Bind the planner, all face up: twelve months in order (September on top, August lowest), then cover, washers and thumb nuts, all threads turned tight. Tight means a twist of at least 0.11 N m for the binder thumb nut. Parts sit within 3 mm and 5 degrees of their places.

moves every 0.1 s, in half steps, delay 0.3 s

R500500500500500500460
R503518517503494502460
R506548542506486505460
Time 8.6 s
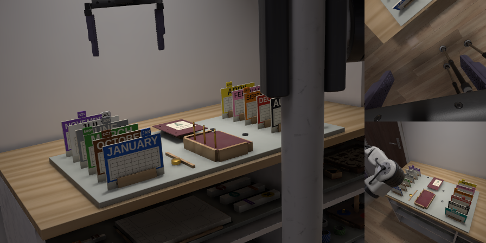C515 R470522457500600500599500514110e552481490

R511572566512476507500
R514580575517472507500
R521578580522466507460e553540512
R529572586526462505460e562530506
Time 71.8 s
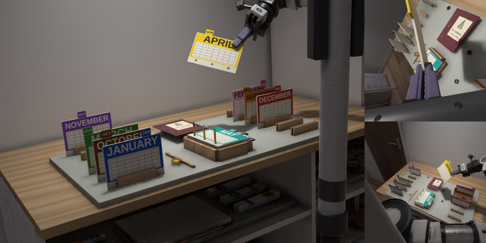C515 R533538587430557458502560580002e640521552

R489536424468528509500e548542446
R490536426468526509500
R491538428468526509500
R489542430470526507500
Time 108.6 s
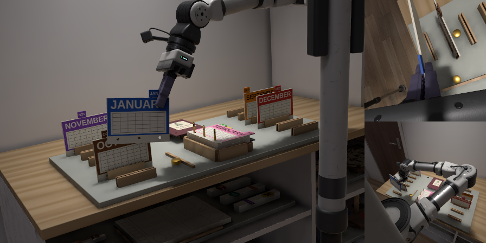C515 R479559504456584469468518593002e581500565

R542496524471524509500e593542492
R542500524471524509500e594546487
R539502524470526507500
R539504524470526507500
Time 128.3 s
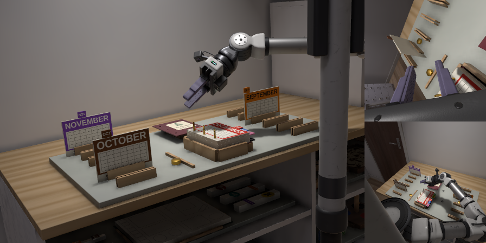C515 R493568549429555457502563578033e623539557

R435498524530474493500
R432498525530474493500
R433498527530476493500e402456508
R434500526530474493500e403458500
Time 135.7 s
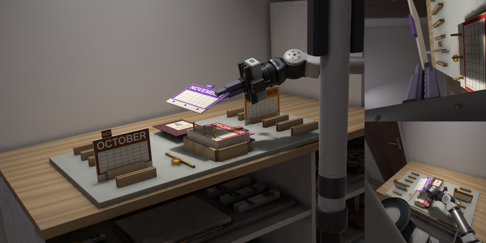C515 R517565541405524479519596522002e656553527

R521538488
R508524496
hold
hold
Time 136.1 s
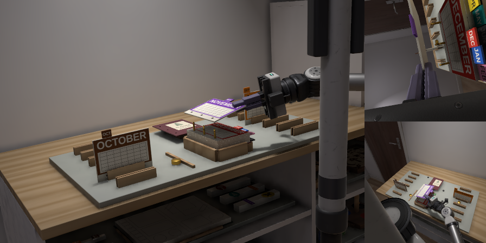C515 R526573537403519487518598509002e664559507

hold
hold
hold
hold
R500506500502500501500
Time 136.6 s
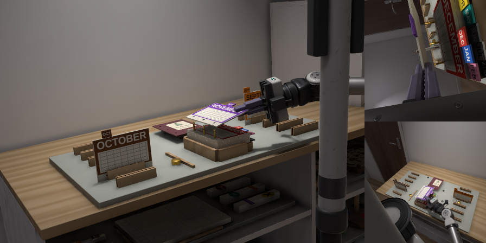C515 R527575537403519486518598509002e664560505

R500512497
R498518499
R498518499
R500518500
R500520500
R500524500
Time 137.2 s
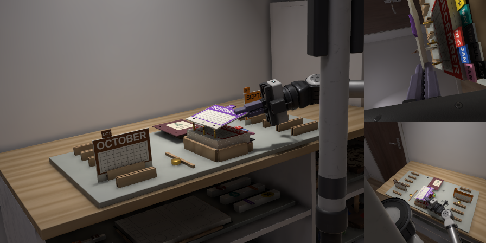C515 R527577536403519486517598510002e664562503

R500524500
R500516500
hold
hold
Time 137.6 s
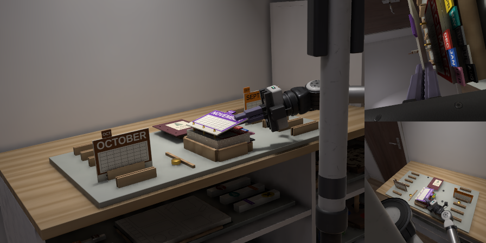C515 R527581536403519487517598510002e663564502

hold
R500500500500500500511
hold
hold
hold
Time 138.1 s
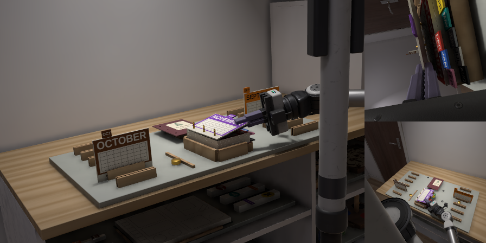C515 R527583536403519487518598510002e662565501

hold
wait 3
R522496497
R544492495
R556488494
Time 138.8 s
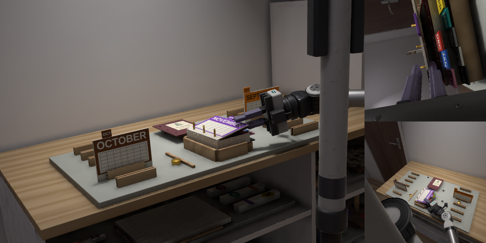C515 R527583536403519487518598510013e662565501

R552486494503498500500
R539480494506496499500e520476473
R520472493508494499500
R498466489512488497500
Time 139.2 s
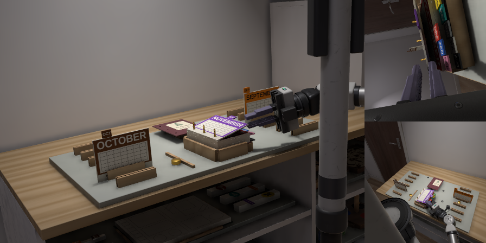C515 R535582535403519487518598510013e666563494

R479464487519482494520
R466468485525476493500
R459472485529474494500
R456476485529474494500
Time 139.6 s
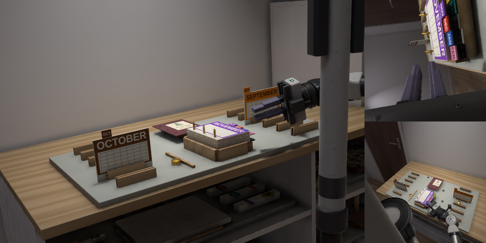C515 R538576533404522482519597518013e669559492

R455480484530474493500e473470597
R453484486530474493500e466466599
R453484486530474493500
R452486487528474493500
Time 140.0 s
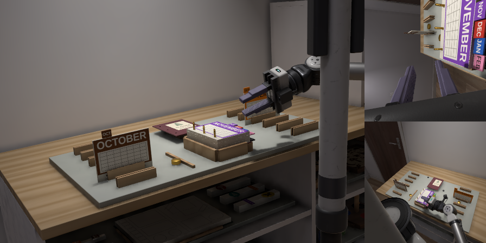C515 R530570530410531471518590540033e666555509

R452488484528474493500
R451490486530474493500
R452490487530476493500e436450584
R452492487530476493500e432450579
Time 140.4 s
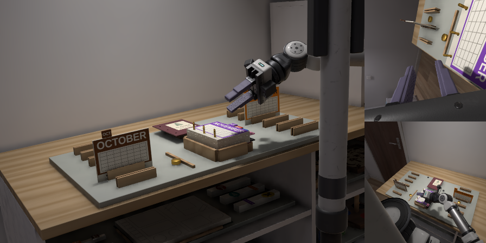C515 R520567527418543462513578561033e657548528

R452494487530474493500e427450573
R451494489530474493500e420450568
R450494490528474493500e415448562
R450496490528474493500e414450553
